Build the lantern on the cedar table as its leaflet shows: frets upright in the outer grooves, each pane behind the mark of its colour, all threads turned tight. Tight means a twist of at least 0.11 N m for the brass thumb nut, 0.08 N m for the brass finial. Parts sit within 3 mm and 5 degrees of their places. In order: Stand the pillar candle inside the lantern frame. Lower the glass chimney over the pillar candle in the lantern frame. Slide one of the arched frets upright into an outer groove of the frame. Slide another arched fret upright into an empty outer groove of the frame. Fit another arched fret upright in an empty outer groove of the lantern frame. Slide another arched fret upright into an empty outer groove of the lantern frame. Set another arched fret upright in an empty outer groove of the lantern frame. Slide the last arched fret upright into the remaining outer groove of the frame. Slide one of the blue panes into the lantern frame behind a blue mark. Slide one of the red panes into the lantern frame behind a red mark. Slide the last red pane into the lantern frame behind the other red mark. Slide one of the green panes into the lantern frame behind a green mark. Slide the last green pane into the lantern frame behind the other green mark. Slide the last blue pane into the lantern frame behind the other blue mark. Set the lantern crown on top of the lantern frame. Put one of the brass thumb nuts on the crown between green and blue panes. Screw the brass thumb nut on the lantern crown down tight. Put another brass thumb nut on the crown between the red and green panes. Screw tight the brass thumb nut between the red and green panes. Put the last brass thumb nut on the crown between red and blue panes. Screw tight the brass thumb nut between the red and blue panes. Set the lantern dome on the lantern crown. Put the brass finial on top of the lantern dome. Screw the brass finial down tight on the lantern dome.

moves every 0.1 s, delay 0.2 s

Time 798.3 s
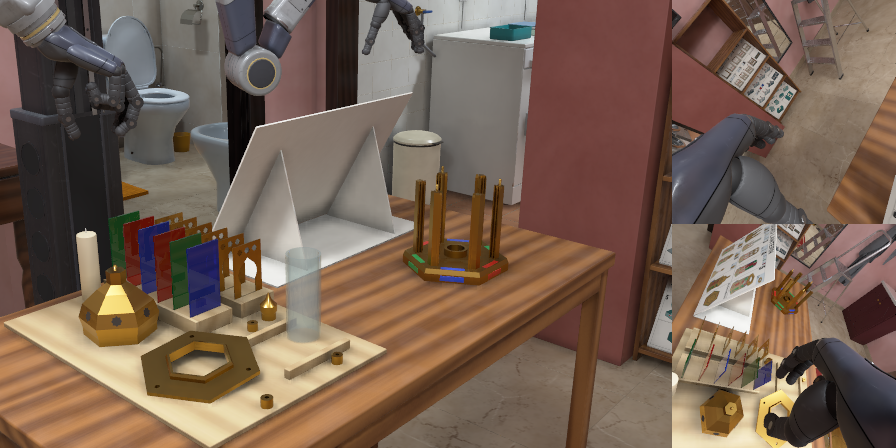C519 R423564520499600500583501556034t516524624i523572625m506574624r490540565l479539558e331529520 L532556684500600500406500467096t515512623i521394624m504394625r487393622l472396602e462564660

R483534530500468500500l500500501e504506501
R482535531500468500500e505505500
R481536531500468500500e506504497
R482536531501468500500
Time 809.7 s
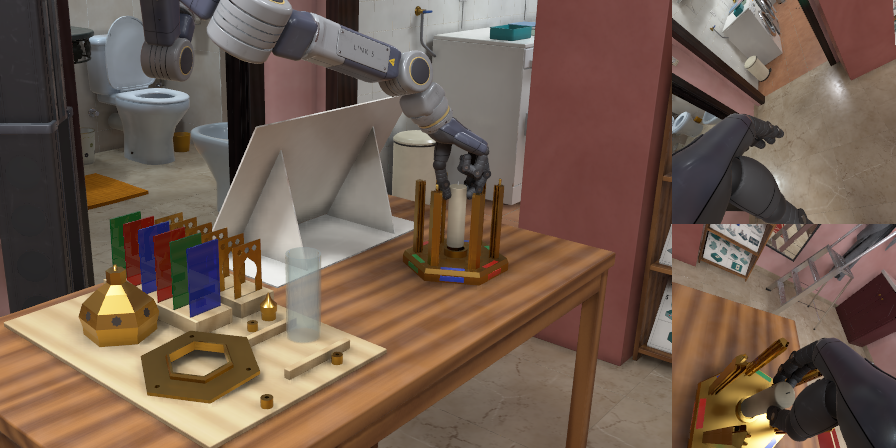C519 R556605590500600500594500533022t515527624i524565625m506565625r490542556l478542551e473528533 L446557761500600500455500410096t515512623i521394624m504394625r487393622l472396602e413564694

R501500498499500500500
hold
Ri499492498r500501500
hold
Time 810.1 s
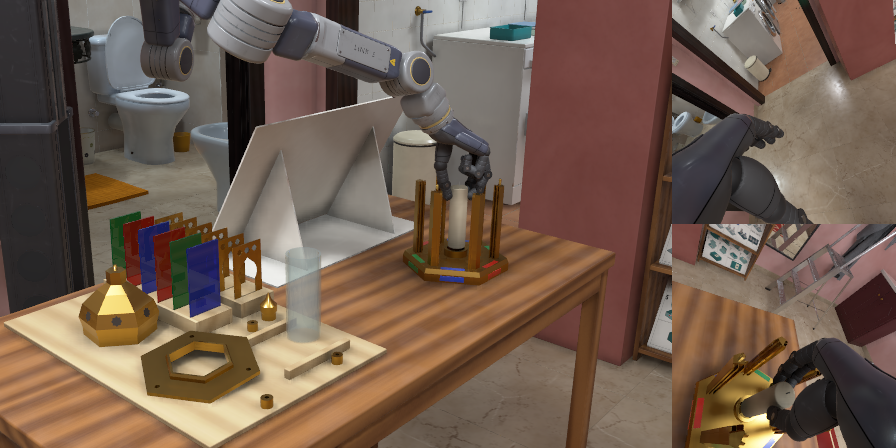C519 R556605589500600499594500533022t515527624i524565625m506565625r490542556l478542551e473528534 L446557761500600500455500410096t515512623i521394624m504394625r487393622l472396602e413564694

hold
hold
R498502500501500500500
R498506500
R498508499
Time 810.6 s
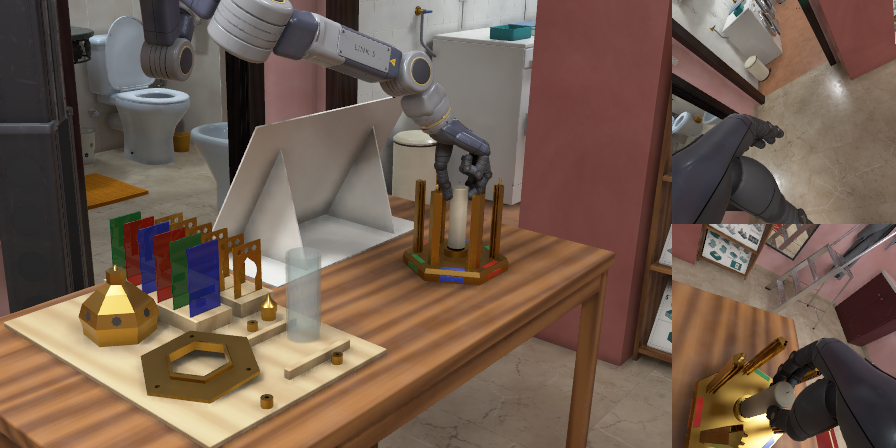C519 R556605589500600500594500533022t516527624i524565626m506565625r490543556l478542551e473528534 L446557761500600500455500410096t515512623i521394624m504394625r487393622l472396602e413564694

R499507499
R499504499
hold
hold
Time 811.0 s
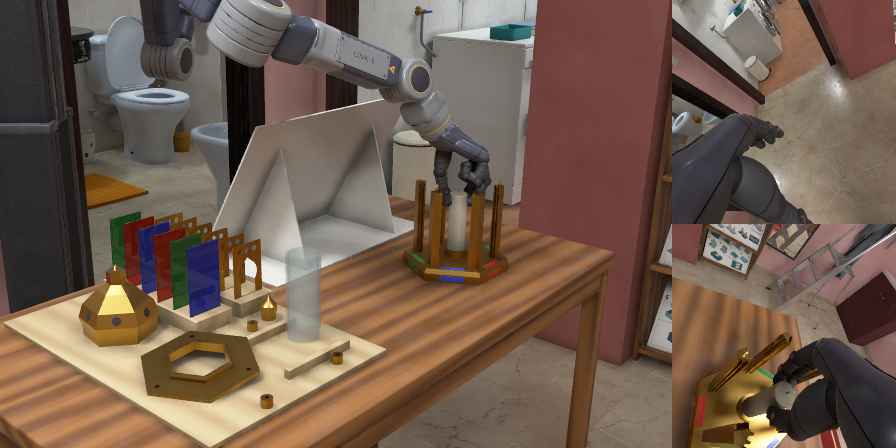C519 R556608589500600500594500533022t516527624i524565626m506565625r490543556l478542551e473530535 L446557761500600500455500410096t515512623i521394624m504394625r487393622l472396602e413564694

Rt501513496i499493498m500494497
Rt500504499i500498499m500498499
Rt500499500i500501500m500501500
Rt500498500i500502500m500502500
Rt500497500i500504500m500503500
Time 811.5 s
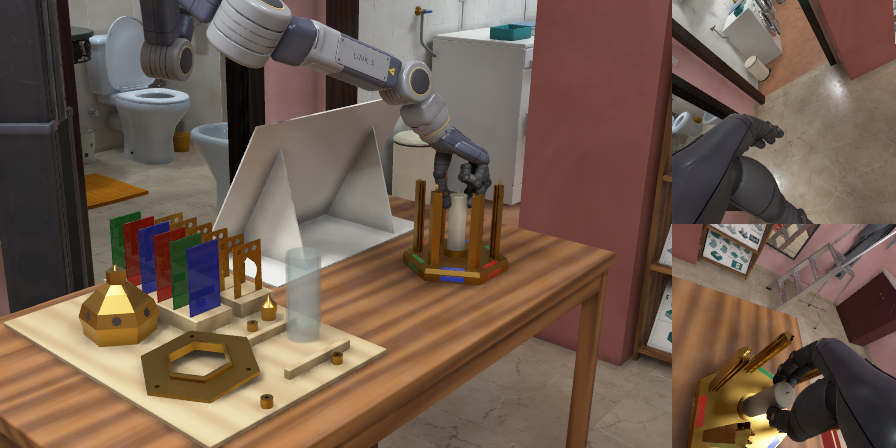C519 R556608589500600500594500533024t515526624i524566625m506566625r490543556l478542551e473530535 L446557761500600500455500410096t515512623i521394624m504394625r487393622l472396602e413564694

Rt500496500i500504500m500504500
Rt500489500i500512500m500512500r500498503l500499504
Rt500482500i500518500m500519500r500497504l500499503
Rt500485500i499516500r500498506l501498506
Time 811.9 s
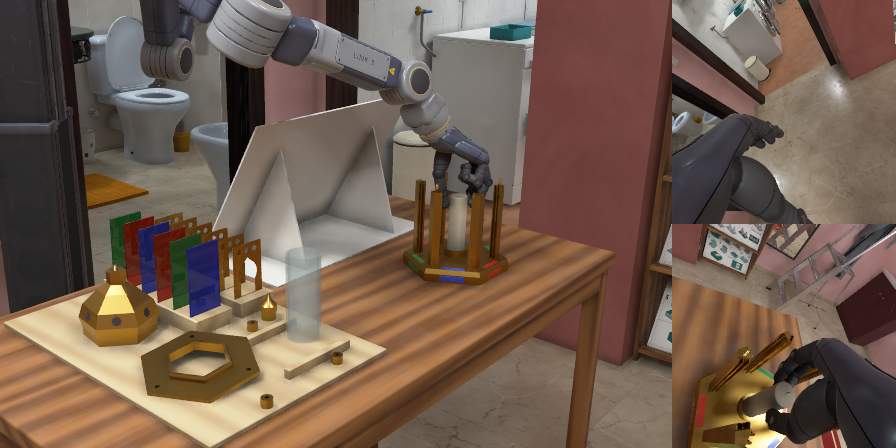C519 R556608589500600500594500533035t515521624i524572626m506571625r490543557l478541551e473530535 L446557761500600500455500410096t515512623i521394624m504394625r487393622l472396602e413564694

Rl500500503
Rr500500503l500500503
Rr500500502l500500502
Rr500500502
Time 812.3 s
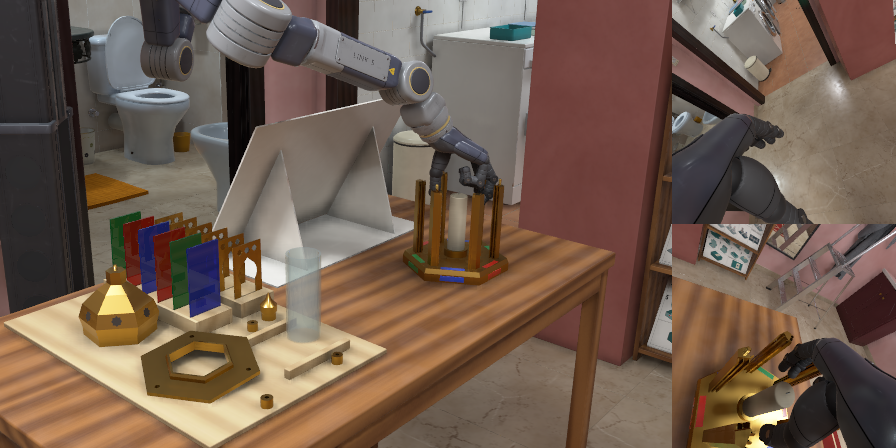C519 R556608589500600500594500533066t515506624i523587626m506587625r490540563l478540557e473530535 L446557761500600500455500410096t515512623i521394624m504394625r487393622l472396602e413564694

R499499500r500500502
R499496500r500500502l500500501
R499484500
R498470499
R497454494500497500500l501499501e500479481
R494445488500493500500e498471474
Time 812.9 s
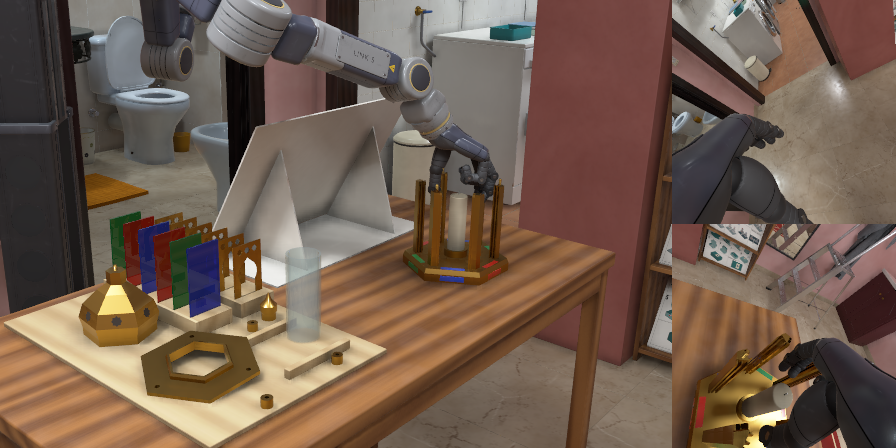C519 R556604589500600500594500533066t515506624i523587626m506587625r490540566l478540559e473528532 L446557761500600500455500410096t515512623i521394624m504394625r487393622l472396602e413564694

R487455475500484500500e489475469
R481472463500475501500e480482467
R478482456500471501500e475492471
R477487456500470501500e475501479
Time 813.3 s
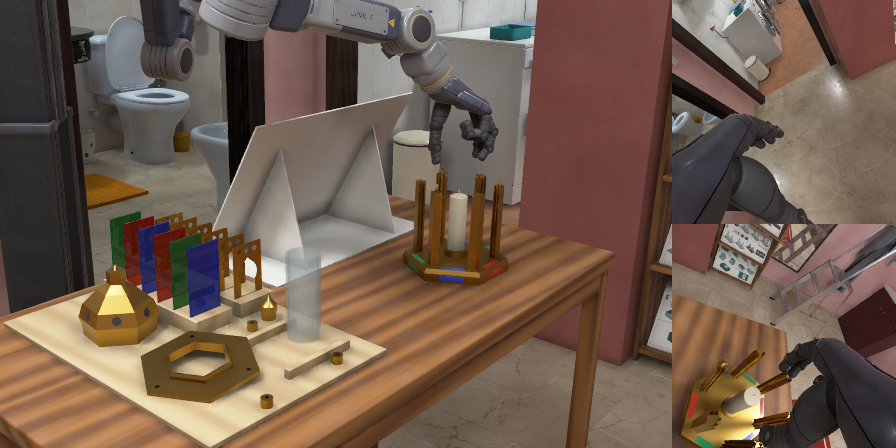C519 R552584582500600500588500548066t515506624i523587626m506587625r490540566l479539560e468517519 L446557761500600500455500410096t515512623i521394624m504394625r487393622l472396602e413564695

R473490454501470500500e474506483
R467493451501470500500e474507484
R461498449501474500500e471506484
R456505451500479501500e469507486
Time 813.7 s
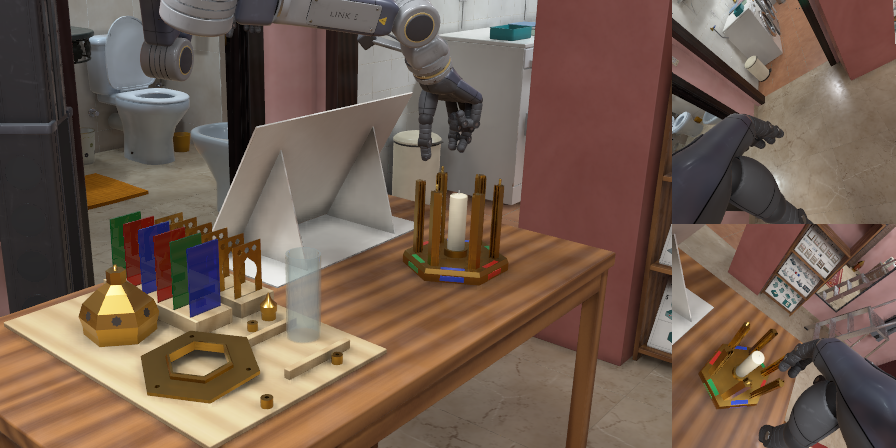C519 R542579562500600500559500581066t515506624i523587626m506587625r490540566l479539560e456519510 L446556761500600500455500410096t515512623i521394624m504394625r487393622l472396602e413564694

R452511454500484501500e465507487
R449516458500489501500e460508488
R448519459500492501500e458508490
R448520461500493501500e458507493
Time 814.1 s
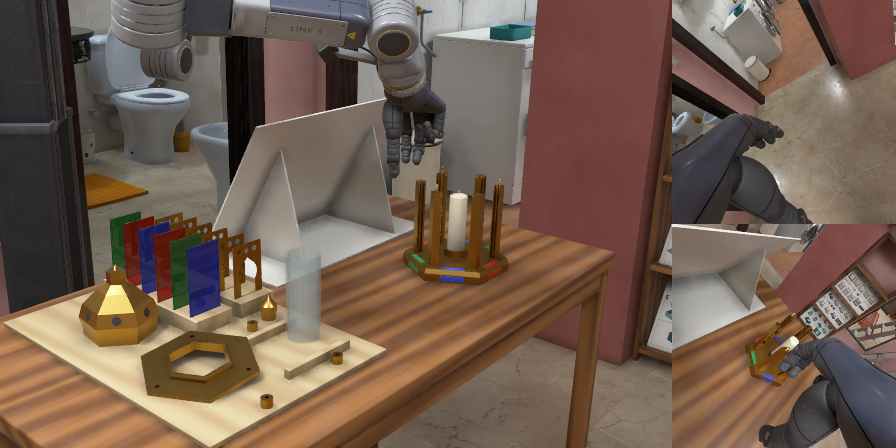C519 R523582542501600500533500594066t515506624i523587626m506587625r490540566l479539560e439522504 L446556761500600500455500410096t515512623i521394624m504394625r487393622l472396602e413564694

R448519461500494501500e460507496
R449519462500494501500e463506499
R461521471500495501500e474506502
R477523483500497501500e490506503
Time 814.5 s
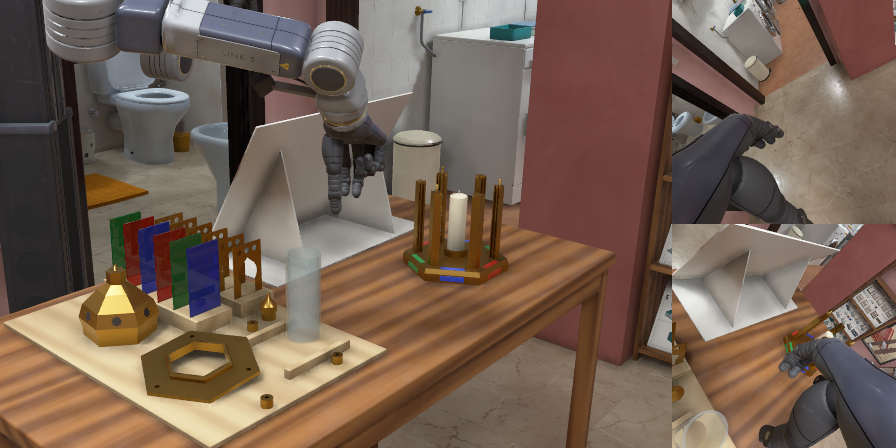C519 R501590524500600500524500597066t515506624i523587626m506587625r490540566l479539560e421525502 L446556761500600500455500410096t515512623i521394624m504394625r487393622l472396602e413564695

R490518494
R497508498
hold
hold
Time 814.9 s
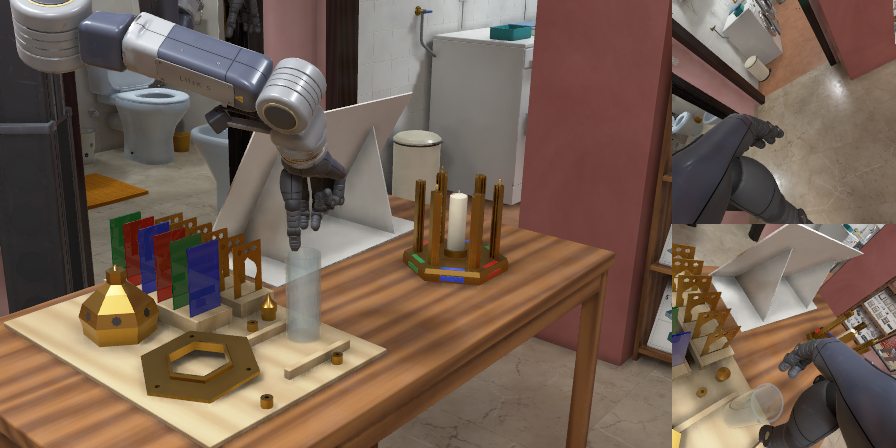C519 R492598518500600501520499598066t515506624i523587626m506587625r490540566l479539560e419527503 L446556761500600500455500410096t515512623i521394624m504394625r487393622l472396602e413564695

hold
hold
R500510500500500499500
R500521500
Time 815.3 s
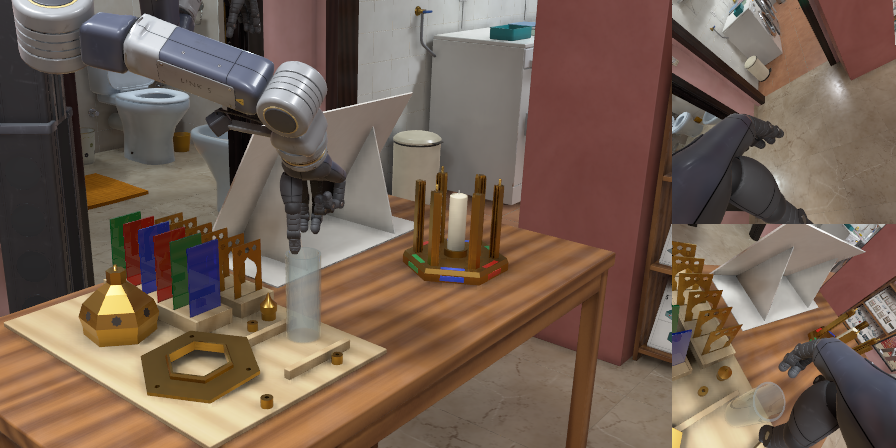C519 R492598518499600500520500598066t515506624i523587626m506587625r490540566l479539560e419527503 L446556761500600500455500410096t515512623i521394624m504394625r487393622l472396602e413564695

R500523501
R500519501
R499511500
hold
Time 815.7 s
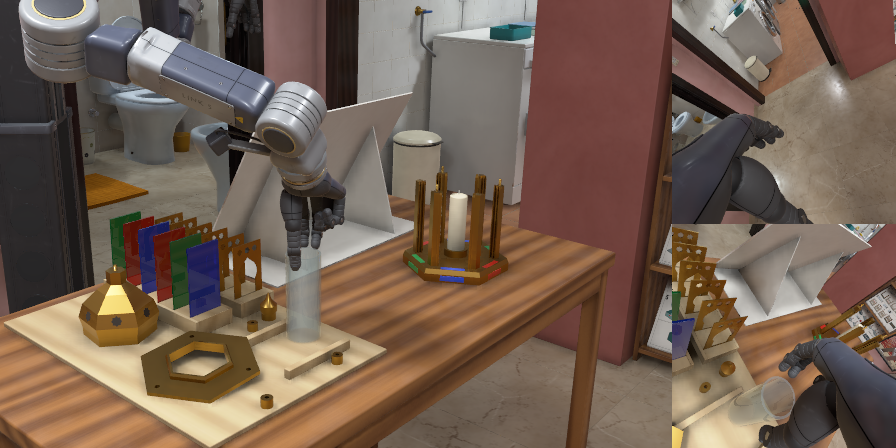C519 R492607518500600501520499598066t515506624i523587626m506587625r490540566l479539560e421532505 L447556761500600500455500410096t515512623i521394624m504394625r487393622l472396602e413564695

hold
hold
Rt500504500i500497500m500496500
Rt500505500i500496500m500495500
Rt500505500m500495500
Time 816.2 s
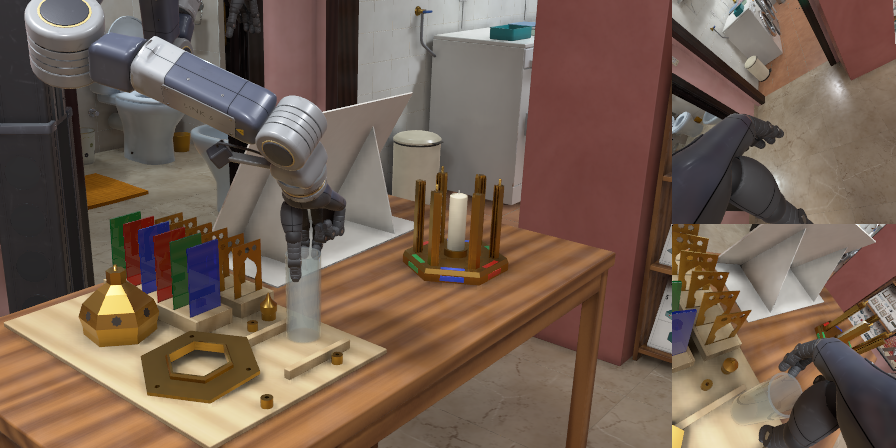C519 R492608518500600500520500598066t515506624i523587626m506587625r490540566l479539560e421532506 L446556761500600500455500410096t515512623i521394624m504394625r487393622l472396602e413564695

Rt500505500i500496500m500495500
Rt500504500i500496500m500495500
Rt500504500i500496500m500495500
Rt500504500i500495500m500495500
